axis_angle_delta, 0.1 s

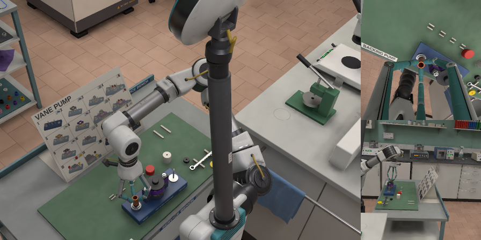R 373 49 108, -6 -4 -100, -3 -100 4, 17, tips 0 -14 200, 13 7 200, -14 8 199. Camera -281 596 1375, 45 -53 -72, -73 -68 5

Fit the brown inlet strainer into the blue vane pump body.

position: 0.2 -0.1 -0.5; rotation: -0.01 1.00 0.00 4.1; gripper: 0.2; thumb: 0.0 0.5 -0.1; index: -0.7 -0.4 -0.2; middle: 0.7 -0.4 -0.2
